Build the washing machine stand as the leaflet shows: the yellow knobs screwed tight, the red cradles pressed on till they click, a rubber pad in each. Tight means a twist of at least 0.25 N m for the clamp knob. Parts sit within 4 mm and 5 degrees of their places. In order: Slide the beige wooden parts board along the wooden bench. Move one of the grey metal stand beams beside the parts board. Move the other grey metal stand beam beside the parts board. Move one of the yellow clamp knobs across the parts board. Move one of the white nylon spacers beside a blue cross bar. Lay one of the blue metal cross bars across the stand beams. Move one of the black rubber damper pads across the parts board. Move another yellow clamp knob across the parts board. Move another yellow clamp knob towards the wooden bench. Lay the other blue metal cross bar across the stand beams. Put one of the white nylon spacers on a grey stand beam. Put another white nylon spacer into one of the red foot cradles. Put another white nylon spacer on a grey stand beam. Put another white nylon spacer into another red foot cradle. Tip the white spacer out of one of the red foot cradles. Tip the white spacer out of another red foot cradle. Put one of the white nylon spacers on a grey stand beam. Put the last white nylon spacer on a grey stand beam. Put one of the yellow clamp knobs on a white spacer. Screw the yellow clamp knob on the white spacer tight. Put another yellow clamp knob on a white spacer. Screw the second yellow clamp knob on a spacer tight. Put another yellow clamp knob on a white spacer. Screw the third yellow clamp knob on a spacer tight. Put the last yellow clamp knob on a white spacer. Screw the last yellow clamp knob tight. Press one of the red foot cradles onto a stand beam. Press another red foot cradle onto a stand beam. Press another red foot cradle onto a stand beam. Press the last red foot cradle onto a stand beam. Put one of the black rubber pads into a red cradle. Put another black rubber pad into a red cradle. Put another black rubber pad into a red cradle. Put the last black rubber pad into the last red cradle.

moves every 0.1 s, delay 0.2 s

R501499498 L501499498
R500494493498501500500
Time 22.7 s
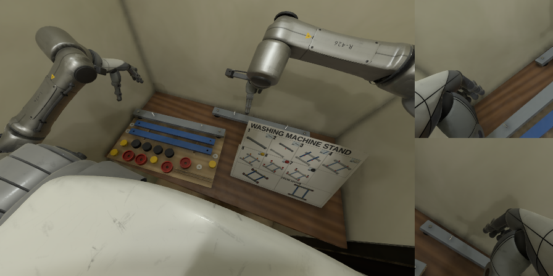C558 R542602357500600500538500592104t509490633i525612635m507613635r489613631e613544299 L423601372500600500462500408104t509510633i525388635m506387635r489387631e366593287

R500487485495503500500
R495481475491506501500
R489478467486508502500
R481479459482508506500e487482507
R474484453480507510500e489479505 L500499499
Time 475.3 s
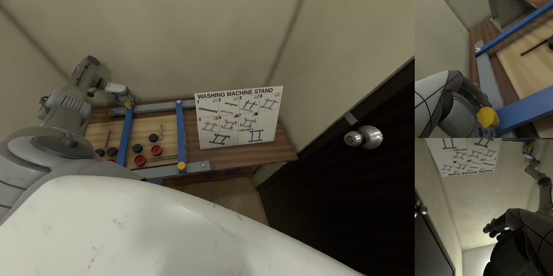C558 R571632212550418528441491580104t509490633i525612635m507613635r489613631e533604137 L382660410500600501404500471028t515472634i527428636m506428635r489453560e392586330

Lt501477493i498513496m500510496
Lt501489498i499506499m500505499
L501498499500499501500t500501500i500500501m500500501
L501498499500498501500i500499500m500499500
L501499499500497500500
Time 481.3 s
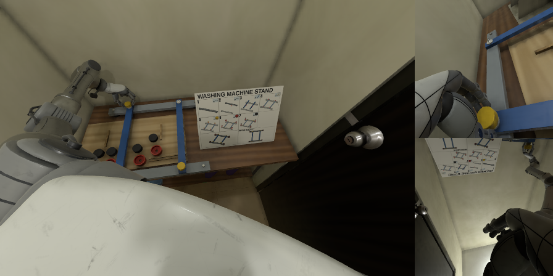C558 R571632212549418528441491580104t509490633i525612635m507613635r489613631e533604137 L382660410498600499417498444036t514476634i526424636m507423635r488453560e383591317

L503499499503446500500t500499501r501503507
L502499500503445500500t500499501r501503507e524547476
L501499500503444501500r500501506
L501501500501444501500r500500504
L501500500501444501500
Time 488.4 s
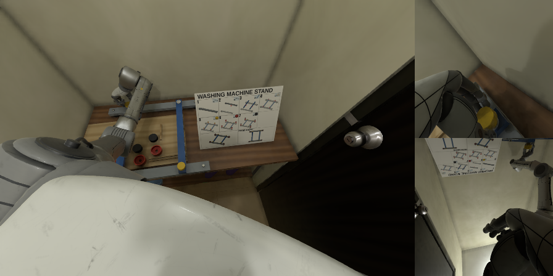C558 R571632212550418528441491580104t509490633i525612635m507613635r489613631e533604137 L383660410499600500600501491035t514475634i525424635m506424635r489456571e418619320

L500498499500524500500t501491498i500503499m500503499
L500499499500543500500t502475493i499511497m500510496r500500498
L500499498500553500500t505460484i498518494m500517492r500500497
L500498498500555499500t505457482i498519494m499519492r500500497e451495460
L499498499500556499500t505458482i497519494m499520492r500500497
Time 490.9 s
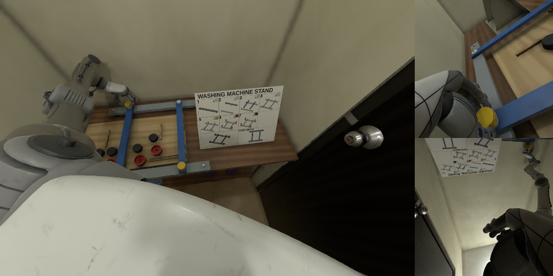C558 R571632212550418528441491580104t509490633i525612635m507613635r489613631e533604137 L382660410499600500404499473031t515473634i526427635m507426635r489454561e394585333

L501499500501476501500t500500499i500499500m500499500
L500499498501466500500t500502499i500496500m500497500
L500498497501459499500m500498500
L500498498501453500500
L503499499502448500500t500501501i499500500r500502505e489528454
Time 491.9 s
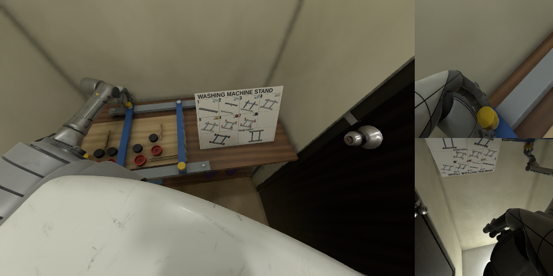C558 R572632213550418528441491580104t509490633i525612635m507613635r489613631e533604137 L383660410500600499500499400038t514477634i525423635m507423635r489457568e380606298

L502500500500444502500
L502500500500444502500
L502500500500444502500
L501499500500444502500
L502499500499456502500
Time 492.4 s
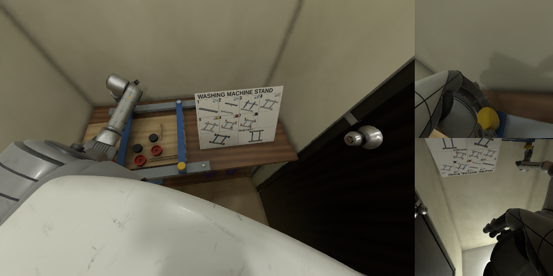C558 R571632212550418528441491580104t509490633i525612635m507613635r489613631e533604137 L382660410501600501584500445038t514476634i525423635m507423635r489457571e403621306

L503499499499477502500
hold
hold
L500498498
hold
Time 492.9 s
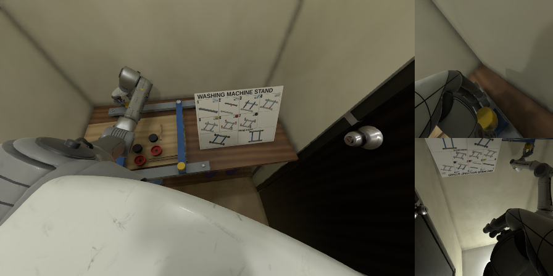C558 R571632212550418528441491580104t509490633i525612635m507613635r489613631e533604137 L383660410499600501600501492037t514476634i525423635m507423635r489457571e417620319

Lt500498500i500501500m500501500
L501499499500501500500t501495500i500504500m500505500
L500499499500502500500
L500498499500502500500t501496500i500504500m500501500
L500498499500506500500t500493499m500503499
L500499499500523500500t502476493i499510497m500511496r500499498e479506479
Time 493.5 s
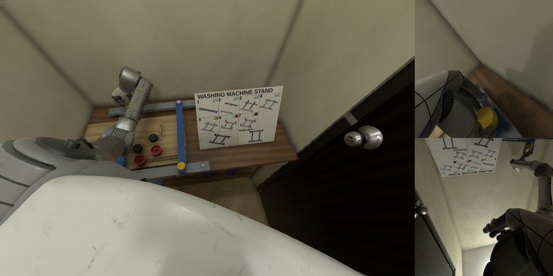C558 R571632212550418528441491580104t509490633i525612635m507613635r489613631e533604137 L382660410499600500600501490032t515474634i525425635m507425635r489457571e417620319

L500499499500542500500t504462485i498518494m499518492r500500497
L500498499500553500500t505459482i498519494m499519492r500500497
L500498499500556499500t505459482i497520494m499520492r500500497
L500498499500556499500t505460483m500519493r500500497e450485467
L500498500500556499500t504462484i497519494m500517493r500500497
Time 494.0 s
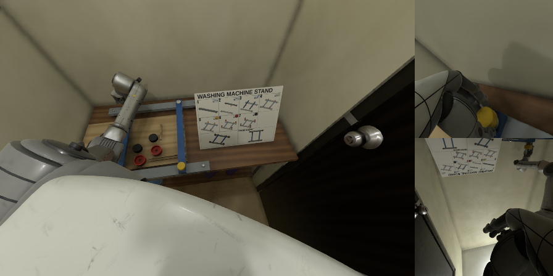C558 R571632213549418528441491580104t509490633i525612635m507613635r489613631e533604137 L382660410498600500582501443028t515471634i526427635m506427634r489457568e405622308

L500499500500556499500t503466487i498517495m500516494r500499497
L500499499500556499500t503470489i499514496m500514495r500499497
L500499499500555499500t502473491i499513497m500512496r500499497
L500499500499555499500t502475492i499512497m500511496r500499497e482459523
L500499500499555499500t501477493i498510497m500510496
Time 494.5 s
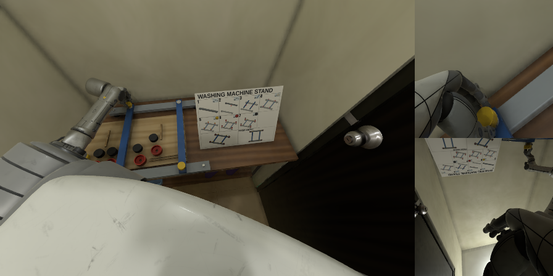C558 R571632213549418528441491580104t509490633i525612635m507613635r489613631e533604137 L383660410498600499497499400028t515471634i525427635m507427635r489456564e382608298

L501499500499554499500t501478493r500499499
L501499500499546499500t501479494m499510497r500499499
L501498500499537499500t502475492i499512497m499511496
L500499500499532500500t502471490i498514496m499513495
L501498500499525500500t503469489i498515496m500514495
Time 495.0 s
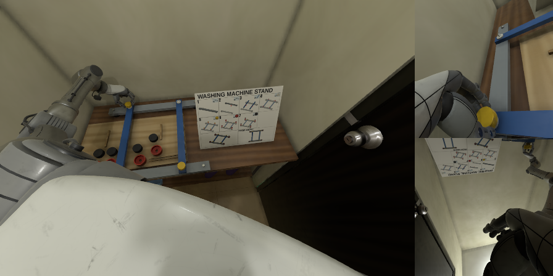C558 R571632212549418528441491580104t509490633i525612635m507613635r489613631e533604137 L382660410498600500418499442029t515472634i525427635m507427635r489454560e382593316

L502498500499514500500t503469489
Lt503468488i498516495m500515495
Lt502468488m500514495
Lt502469489i498515496
Lt501482495i499508498m500508497
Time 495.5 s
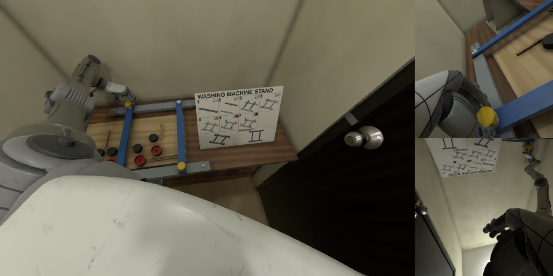C558 R571632212550418528441491580104t509490633i525612635m507613635r489613631e533604137 L382660410500600500403500474028t515471634i526427635m507428635r489454560e395585333

L502498499500499500500t500498500i500501500m500501500
L502498499500498500500t500501500i500499500m500499500
L501498499500497500500
L500499499500491501500i500499500m500499500
L500499499501478501500t500500499i500498500m500499500
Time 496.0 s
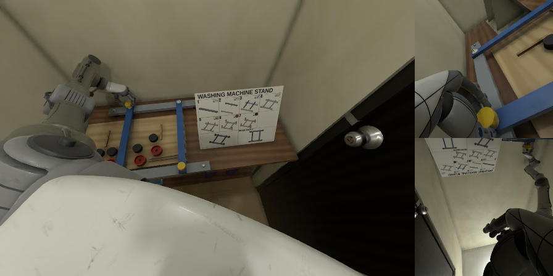C558 R571632212550418528441491580104t509490633i525612635m507613635r489613631e533604137 L383660410499600500404499472031t515474635i526427635m507427635r489454560e394585332

L500499498501467500500t500502499i500496500m500497500
L500499497501459499500
L501499497501453500500t500502500i500499500
L503499498502449500500r500501502e485525452
L503499499503447500500r500502505e503537461
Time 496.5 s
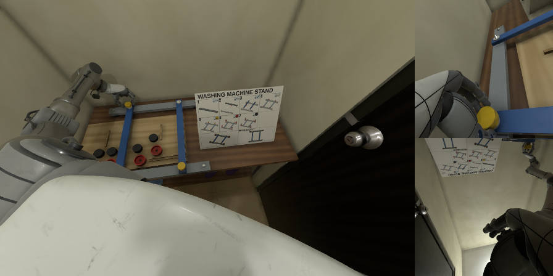C558 R572632212549418528441491580104t509490633i525612635m507613635r489613631e534604137 L382660410498600499424498435037t514476634i526423635m507424635r489454560e381593314

L502499500503445500500i499500500m500499500r500501506
L501499500502444500500t500499500r500501506
L501500500502444501500r500501506
L501500500501444501500
L502500500501444502500
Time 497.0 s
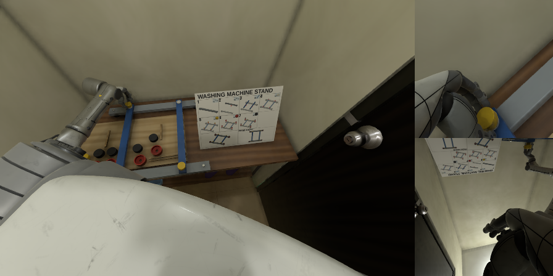C558 R572632213550418528441491580104t509490633i525612635m507613635r489613631e533604137 L383660410500600499508499400038t514477634i526423635m507423635r489455566e383610298

L502500500500444502500r500500501
L502500500500444502500r500500501
L501499500499445502500
L502499500499455502500
L502499499499475502500
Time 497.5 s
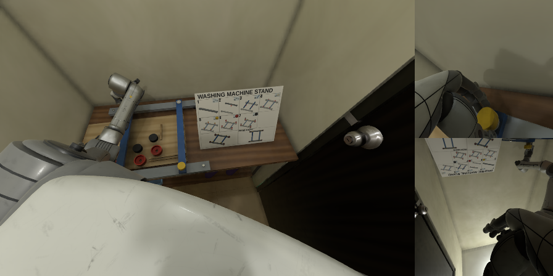C558 R571632212550418528441491580104t509490633i525612635m507613635r489613631e533604137 L382660410501600501588500452038t514476634i525423635m507422635r489456571e407622309

L501499498
hold
hold
hold
Lm500501500
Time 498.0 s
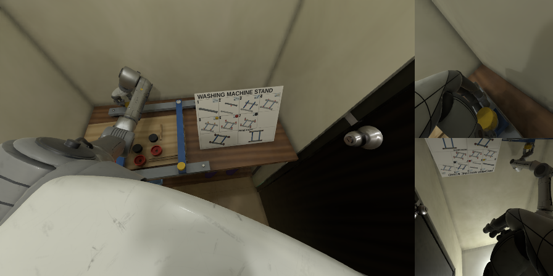C558 R571632212549418528441491580104t509490633i525612635m507613635r489613631e533604137 L382660410499600500600501491038t514476634i525423635m507422635r489456571e417619320

L501499499500501500500t501496500i500504500m500504500
L500499499500502500500
L500499499500506500500i500504500m500505500
L500498499500524500500t500502500i500499500m500505500
L500499499500543500500t500493499i500503499m500503499e463509463
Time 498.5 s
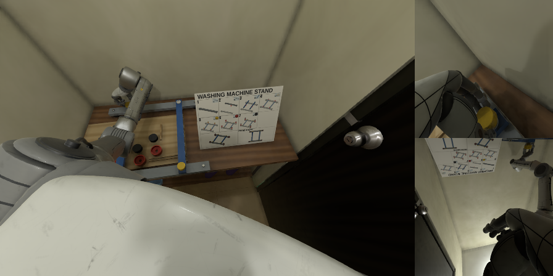C558 R571632212550418528441491580104t509490633i525612635m507613635r489613631e533604137 L382660410499600500599501490033t515474634i525425635m507425635r489456571e417620319

L500499498500553500500t502476493i499511497m500510496r500500497
L500498498500556499500t505460485i498518495m499515493
L500498499500556499500t505458482i498518494m499518492r500500497
L500498499500556499500t505458483i497519494m499519492r500500497
L500498499500556499500t505459483r500500497
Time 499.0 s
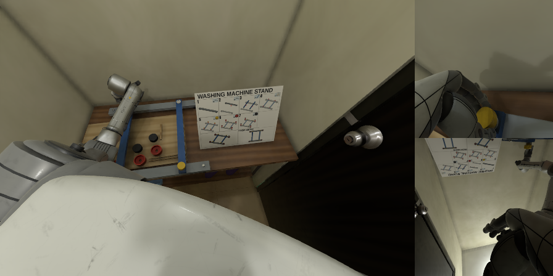C558 R571632213549418528441491580104t509490633i525612635m507613635r489613631e533604137 L383660410499600499569501428029t515473634i526428635m507428635r489456569e401621304

L500498499500556499500t504460483r500500497
L499498499500555499500t504463486i498517495m500517493r500499497
L499499500500553499500t503468489i499515496m500515495r500499497
L499499500499553499500t502471490i499514496m500514495r500499497
L500498500499553499500t502472491i498513496m500512495
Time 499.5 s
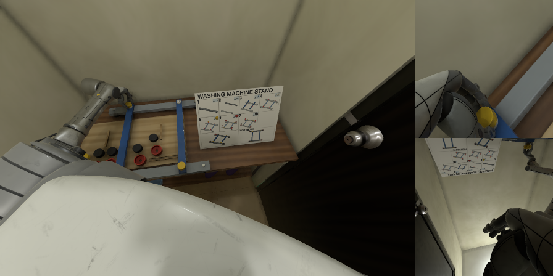C558 R571632213549418528441491580104t509490633i525612635m507613635r489613631e533604137 L383660410498600499478499402028t515472634i525428635m506428635r489456564e379604299

L502498500500537498500t502475492m500511496r500499498
Lt501477493
L502498499499504500500t501476493m501509497r500498499
Lt501474492i499515496m501510496
Lt501473491m501511496
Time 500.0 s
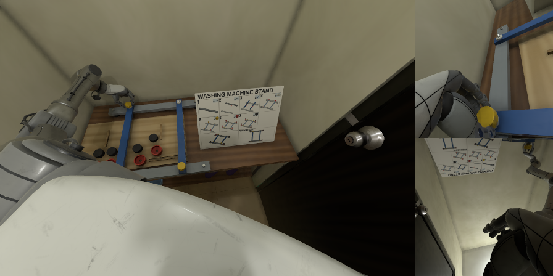C558 R571632212549418528441491580104t509490633i525612635m507613635r489613631e533604136 L383660410499600501421500439027t515471634i525427635m506429635r489454561e381593313

L502498498500502500500t501473491
L502498498500513500500t501473491
L502499498500526500500t501473491
L502499498499533500500t501474492m500510496
L503498497499525500500t501474492
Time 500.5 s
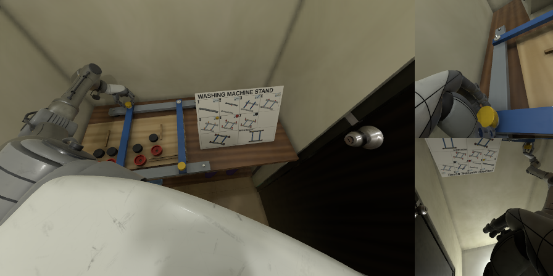C558 R572632212549418528441491580104t509490633i525612635m507613635r489613631e534604137 L383660410499600500417499444027t515471634i525427635m506429635r489453560e383592317

L504498496499513500500t500475492
L503498496t500475492m500508497
Lt500476492i499515496
Lt500476492
Lt500478493i499513496m501507497
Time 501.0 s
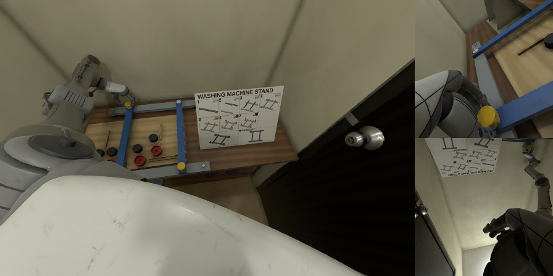C558 R572632212549418528441491580104t509490633i525612635m507613635r489613631e533604136 L382660410500600501404500473027t515471634i525427635m506430635r489453560e394585332

Lt500490498i500506499m501503499
Lt500500501i500499500m500499500
Lt500501500
Li500499500m500499500
Lt500499499i500499500m500499500
Lt500500499i500498500m500498500
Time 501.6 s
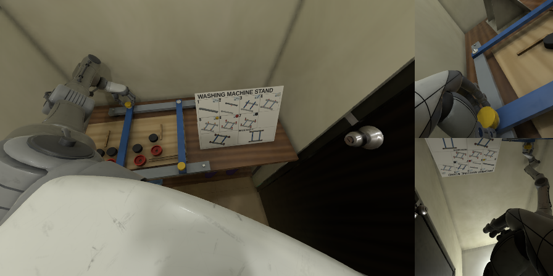C558 R572632212550418528441491580104t509490633i525612635m507613635r489613631e533604137 L383660410499600500404499473031t514474635i525425635m505429635r489453560e394585332

Lt500502499i500497500m500496500
Li500498500m500496500
Li500499500
Lr500502503
Lt500500501m501499500r500503507
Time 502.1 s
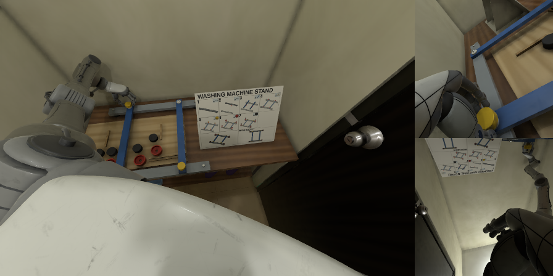C558 R572632212550418528441491580104t509490633i525612635m507613635r489613631e533604137 L383660410499600500403499474036t514476633i525423635m505425635r489453560e394585333

Li501500500r500503507
Lm501499500r500501506
Lr500500504
Lr500500503
hold
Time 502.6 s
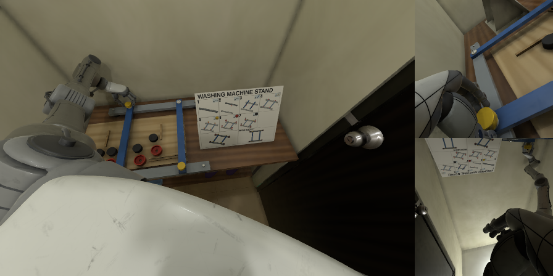C558 R571632212550418528441491580104t509490633i525612635m507613635r489613631e533604137 L383660410499600500403499474038t514477634i525422635m506423635r489456568e394585333

hold
L501498498
hold
hold
L501498498
hold
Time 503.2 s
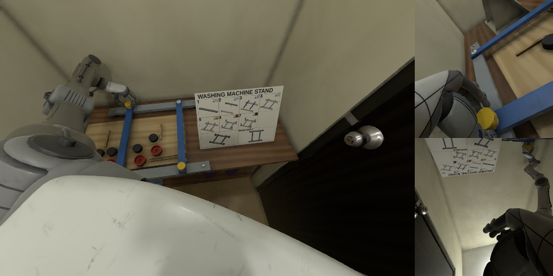C558 R571632212550418528441491580104t509490633i525612635m507613635r489613631e533604137 L383660410499600500403499474038t514477634i526422635m506423635r489456571e394585332

hold
L501498499500499500500
L501498499500498500500
L501498498500497500500
L500499498500493501500
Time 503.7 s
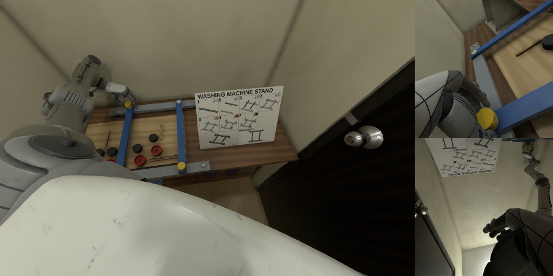C558 R571632212550418528441491580104t509490633i525612635m507613635r489613631e533604137 L383660410499600500404499473038t514477634i526422635m506423635r489456571e393585332

L500500499501479501500
L500500498501466500500
L500498497501457500500
L500497498502452500500
L502499498502449499500e487526453
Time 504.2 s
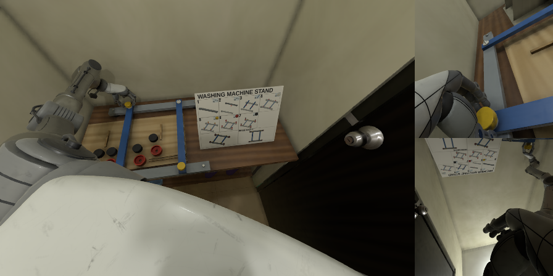C558 R571632212550418528441491580104t509490633i525612635m507613635r489613631e533604137 L383660409498600499415498448038t514477634i526422635m506423635r489456571e383591318

L503499499503447499500e505539462
L502499500502445500500
L501499501502444501500
L501500500502444501500
L501500500502444501500
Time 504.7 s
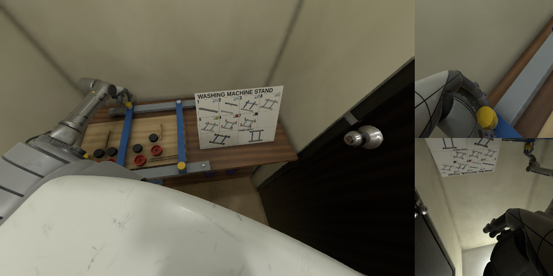C558 R572632213550418528441491580104t509490633i525612635m507613635r489613631e533604137 L383660409500600498488498401038t514477634i526422635m506422635r489456571e380606298

L502499500501454502500
L502499500500475502500
hold
hold
hold
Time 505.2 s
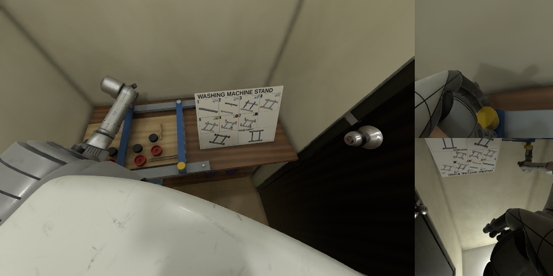C558 R571632212550418528441491580104t509490633i525612635m507613635r489613631e533604137 L382660409500600501564500423038t514477634i526422635m506422635r489456571e397620301

hold
L502499500
hold
L501500500
L500499500500499500500
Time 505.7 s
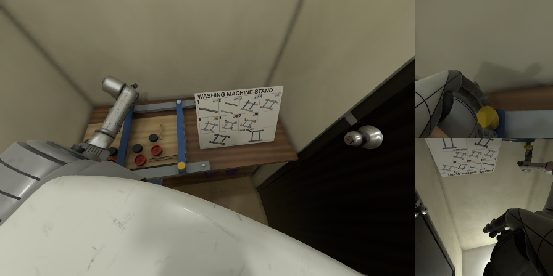C558 R571632212550418528441491580104t509490633i525612635m507613635r489613631e533604137 L383660409499600500564501423038t514477634i526422635m506422635r489456571e398620302

hold
hold
L501499499500501500500t500499500i500501500m500501500
L501499500500502500500t501495500i500505500m500504500
L501499500500503500500m500504500
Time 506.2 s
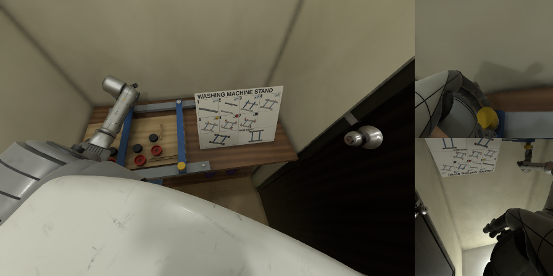C558 R571632212550418528441491580104t509490633i525612635m507613635r489613631e533604137 L383660410499600500565501424038t514476634i526422635m506422635r489456571e398620302

L501499500500505500500t501495500i500505500m500504500
L501499500500518500500t500499500i500501500m501500500
L500499499500531500500t501483496i499508498m500507498r500500499
L500499499500539500500t503467488i498515495m500514494r500500497
L500498499500538500500t505459483i497520493m499519492
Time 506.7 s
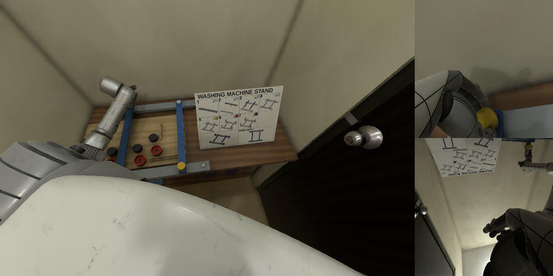C558 R571632212550418528441491580104t509490633i525612635m507613635r489613631e533604137 L383660410499600500550500413032t514474635i526427636m507425635r489456571e395619301

L501498500501525499500t504462484m500517493r500500497
Lt504463485r500500497
Lt503465486m501515494r500500497
L502498501500502500500t503467487i499520494m501514494r500500497
Lt502476492i499514496m501510496
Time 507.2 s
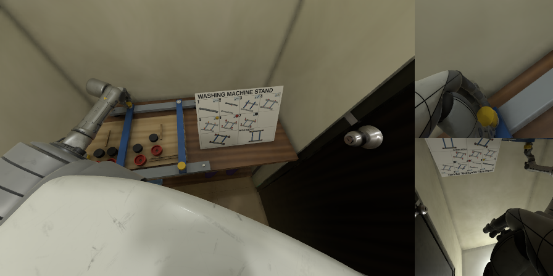C558 R572632213549418528441491580104t509490633i525612635m507613635r489613631e533604137 L383660410499600500511500401028t515471634i524426635m505428634r489456566e384611297

Lt500492498i500505499m500504499r500500501
Lt500501500i499500500m500499500
Li500499500
L502498500i500499500m500499500
Lt500499500i500499500m500499500
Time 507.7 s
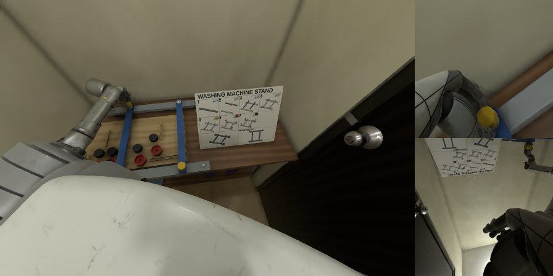C558 R571632212549418528441491580104t509490633i525612635m507613635r489613631e533604137 L383660410499600500510500401031t515473634i524425636m505427635r489456565e384611297

Lt500501500i500497500m500497500
Lt500502500m500496500
Lt500502499
Li500501500m500500499
Lt500501500i500501500m501501500r500500502
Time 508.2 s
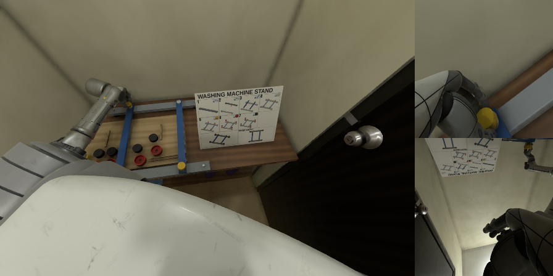C558 R571632212550418528441491580104t509490633i525612635m507613635r489613631e533604137 L383660410499600500509500400037t514475634i525422636m505423635r489456566e384611297

Lr500500504
Li501500500m501500501r500500504
Lr500500503
Lm501499500r500500502
L501497499t500501500i500498500m501497500
L501490499t499503500i500496500m500496500
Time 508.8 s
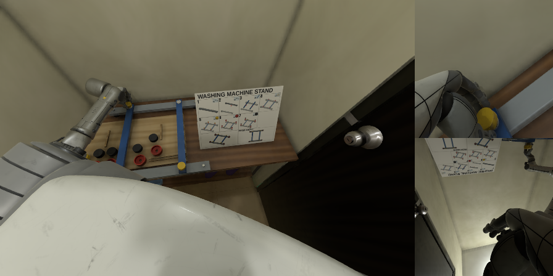C558 R571632212550418528441491580104t509490633i525612635m507613635r489613631e533604137 L383660410499600500509500400038t514477634i526422636m506423635r489456570e384611297

L500482497
L495477488500498500500m500498500
L489477474500496500500
L481487458500494500500
L475499447500493500500
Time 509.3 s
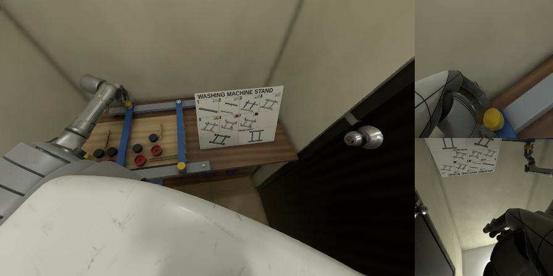C558 R571632212550418528441491580104t509490633i525612635m507613635r489613631e533604137 L381653407499600500511500401045t514479634i526419636m507419635r489456571e381609295

L473508441499492500500
L473509440499492500500
L473509440499492500500
L473509440500492500500
L472509440500492500500
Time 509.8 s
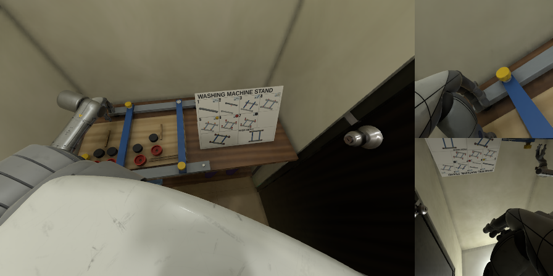C558 R571632213549418528441491580104t509490633i525612635m507613635r489613631e533604137 L368654380499600501523501403045t514480634i526419636m507418635r489456571e374610270

L472508440499492500500
L473508441499491500500
L473508442499491500500
L475508446500492500500
L477507451500493500500
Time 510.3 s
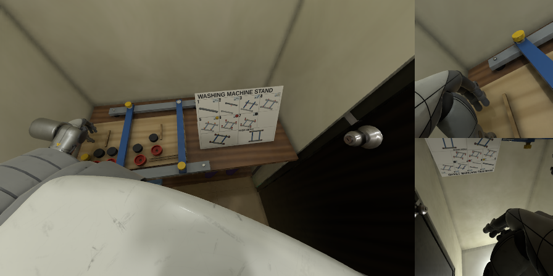C558 R571632213549418528441491580104t509490633i525612635m507613635r489613631e533604138 L354658349499600501538501407045t514480634i526419636m507418635r489456571e375609241

L483505463499495500500
L489503475499497500500
L495502488
hold
hold
